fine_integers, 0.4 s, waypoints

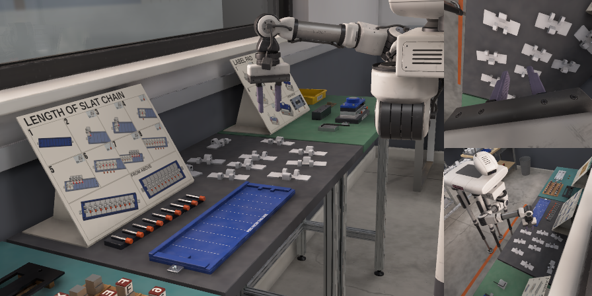R 631 -177 175, 0 1 -100, 82 57 0, 36. Base. Camera 39 1139 477, 48 -83 -28, -87 -48 -5
63074,-17728,17495,-14465,-27818,-107,3616,0,0,0

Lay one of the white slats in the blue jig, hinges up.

67227,-31495,12092,-19461,-24690,-81,3616,-11,6,1
